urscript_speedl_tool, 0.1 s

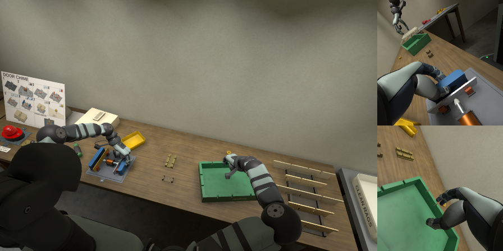R 227 819 502, 0 100 0, -27 -1 96, 45, tips 12 10 104, 20 68 105, 5 69 105, -8 34 55. L -306 919 582, -7 95 -32, -97 2 26, 16, tips 14 -25 104, 20 -54 105, 6 -54 105, -8 -36 47. Base. Camera 972, 3 72 69, 100 -5 0

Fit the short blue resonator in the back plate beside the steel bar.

speedl(in_tool([0.000, 0.000, 0.000, 0.00, 0.00, 0.00]), a=5) # right
rq_move(111) # right
set_thumb([0.000, 0.000, 0.000]) # right
set_index([0.000, 0.000, 0.000]) # right
set_middle([0.000, 0.000, 0.000]) # right
set_ring([0.000, 0.000, 0.000]) # right
speedl(in_tool([0.003, -0.002, -0.008, 0.00, 0.00, 0.00]), a=5) # left
rq_move(251) # left
set_thumb([-0.005, 0.105, 0.048]) # left
set_index([0.005, -0.034, 0.017]) # left
set_middle([0.000, -0.053, 0.022]) # left
set_ring([0.000, 0.000, 0.000]) # left
set_base([0.000, 0.000, 0.00])
